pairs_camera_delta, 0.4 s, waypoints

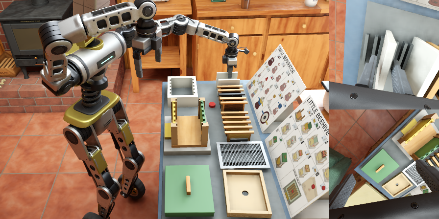R -54 -153 1128, 4 79 61, 51 -54 67, 110. L 360 -195 1794, 3 79 61, -1 61 -79, 27. Base. Camera 1877, -4 -79 -61

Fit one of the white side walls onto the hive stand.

R: position x=+0 y=+0 z=+1 | L: position x=+0 y=-5 z=-4 grip=-27 | base forward=-1 left=+0 turn_left=+0.0
